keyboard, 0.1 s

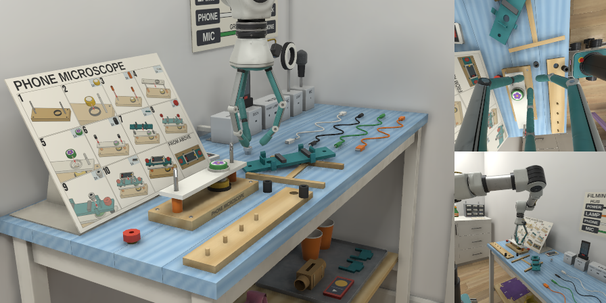R 42 299 1107, -1 100 0, 35 0 -94, 28, tips 0 -22 199, 18 10 199, -16 9 199. Base. Camera 412, -1 28 96, 100 3 0

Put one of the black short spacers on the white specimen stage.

> d4 f12 w2 z4
